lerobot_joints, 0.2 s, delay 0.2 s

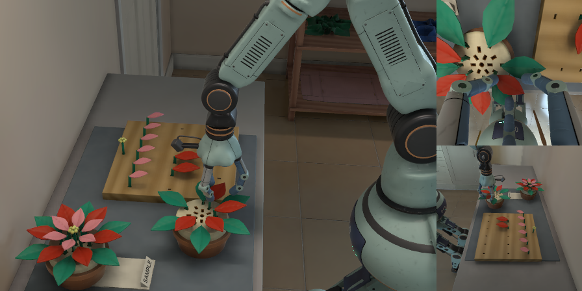R joints 0 15 123 2 32 117, 375 5 121, 0 2 -100, -47 -88 -2, 47, tips 0 -30 146, 28 16 146, -28 16 147. Torso joints 254. Base. Camera 318 1021 976, 5 -81 -59, -100 -7 2
{"j1.pos": -0.2, "j2.pos": 15.3, "j3.pos": 123.4, "j4.pos": 1.8, "j5.pos": 32.4, "j6.pos": 116.7, "grip.pos": 33, "thumb_x.pos": 0.0, "thumb_y.pos": -30.0, "thumb_z.pos": 146.2, "index_x.pos": 28.1, "index_y.pos": 16.1, "index_z.pos": 146.5, "middle_x.pos": -28.4, "middle_y.pos": 16.2, "middle_z.pos": 146.7, "t1.pos": 253.8, "forward.pos": 0.0, "left.pos": 0.0, "turn_left.pos": 0.0}

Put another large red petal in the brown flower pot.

{"j1.pos": 0.3, "j2.pos": 13.1, "j3.pos": 122.2, "j4.pos": 1.2, "j5.pos": 35.9, "j6.pos": 118.3, "grip.pos": 34, "thumb_x.pos": 0.0, "thumb_y.pos": -31.8, "thumb_z.pos": 146.1, "index_x.pos": 28.0, "index_y.pos": 15.9, "index_z.pos": 146.5, "middle_x.pos": -28.4, "middle_y.pos": 16.1, "middle_z.pos": 146.1, "t1.pos": 254.0, "forward.pos": 0.2, "left.pos": 0.1, "turn_left.pos": 0.0}
